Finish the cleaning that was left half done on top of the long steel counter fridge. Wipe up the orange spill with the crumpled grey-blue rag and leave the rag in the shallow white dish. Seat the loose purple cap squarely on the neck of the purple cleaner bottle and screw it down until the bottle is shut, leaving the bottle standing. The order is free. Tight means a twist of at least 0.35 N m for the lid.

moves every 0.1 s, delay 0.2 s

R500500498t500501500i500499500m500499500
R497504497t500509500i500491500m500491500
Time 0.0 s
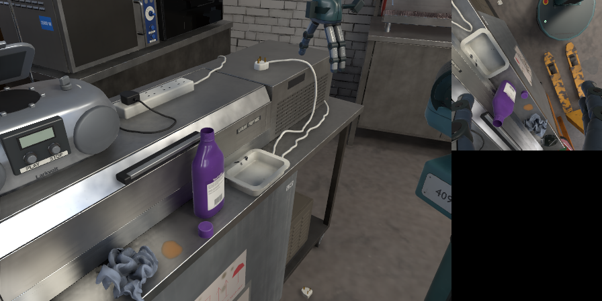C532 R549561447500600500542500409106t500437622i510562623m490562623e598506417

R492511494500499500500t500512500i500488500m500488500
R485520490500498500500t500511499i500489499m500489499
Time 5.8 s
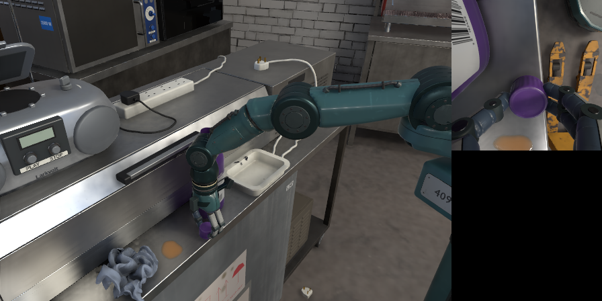C532 R487664424500600500573500432030t500477622i510523623m490522623e534575411

R502497499
R502490499e502493501
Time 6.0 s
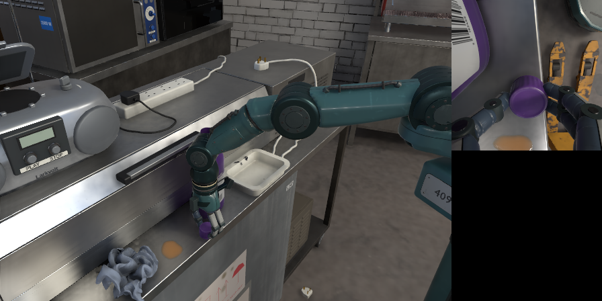C532 R487664424500600500573500432030t500478622i510523623m490522623e534575411

R502482500e502485501
R502476500e500478500
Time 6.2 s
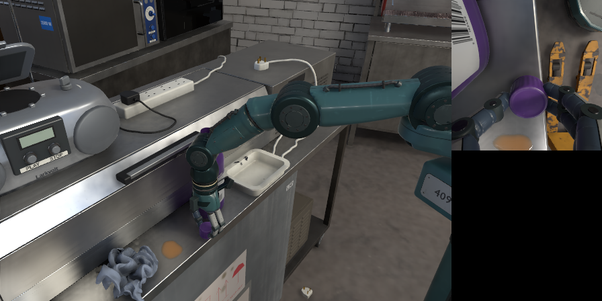C532 R487663424500600500573500432030t500478622i510523623m490522623e534575411

R502476499e500477500
R501479499e500481499
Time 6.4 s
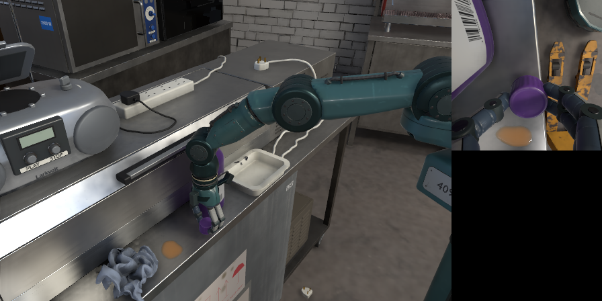C532 R487659424500600500573500432030t500478622i510523623m490522623e534572411

R501486500e500488500
Re501496500
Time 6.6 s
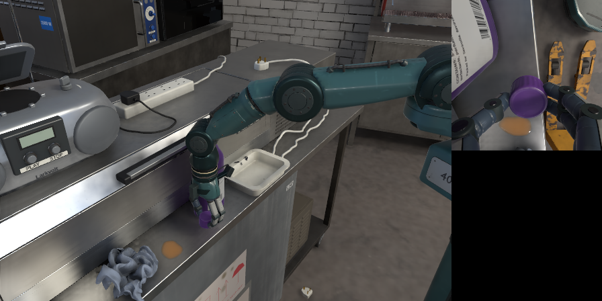C532 R487653424500600500573500432030t500478622i510523623m490522623e534566411

R501498499
hold
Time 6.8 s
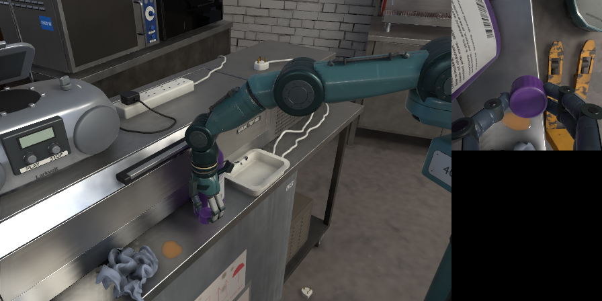C532 R487651424500600500573500432030t500478622i510523623m490522623e534563411

hold
hold
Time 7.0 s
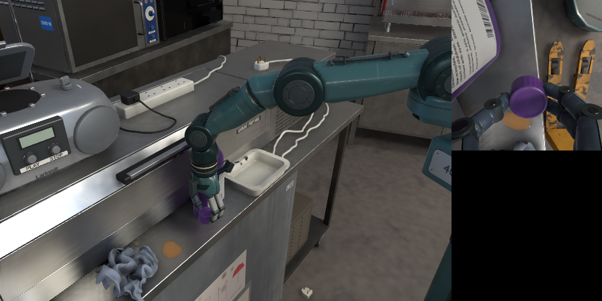C532 R487651424500600500573500432030t500478622i510523623m490522623e534563411

R502489499
R502479499
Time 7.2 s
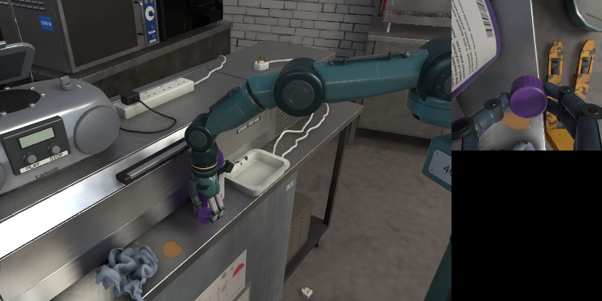C532 R487651424500600500573500432030t500478622i510523623m490522623e534564411

R503468499500501500500
R503459498500503500500
